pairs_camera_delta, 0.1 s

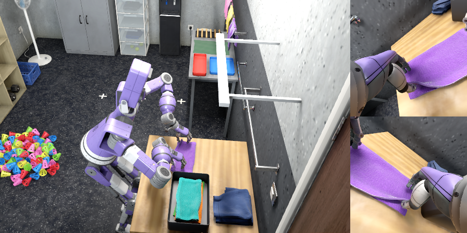R 17 312 2017, 4 76 65, 99 5 -13, 44, tips 15 17 124, 21 76 125, 4 76 125, -13 77 121. L 59 175 2174, 5 76 65, -99 -5 13, 44, tips 15 -17 124, 21 -76 125, 4 -77 125, -12 -77 121. Base. Camera 2391, 2 -75 -66

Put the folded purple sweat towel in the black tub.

R: position x=+13 y=-8 z=-9 rotation rx=+0.5 ry=+0.4 rz=+2.8 thumb thumb_x=+0 thumb_y=+0 thumb_z=+0 index index_x=+0 index_y=+1 index_z=+0 middle middle_x=+0 middle_y=+0 middle_z=+0 ring ring_x=+0 ring_y=-1 ring_z=+0 | L: position x=+8 y=-5 z=-11 rotation rx=+0.3 ry=+0.3 rz=+2.3 grip=+1 thumb thumb_x=+0 thumb_y=+0 thumb_z=+0 index index_x=+0 index_y=+0 index_z=+0 middle middle_x=+0 middle_y=+0 middle_z=+0 ring ring_x=+0 ring_y=+0 ring_z=+0 | base forward=+0 left=+0 turn_left=+0.0
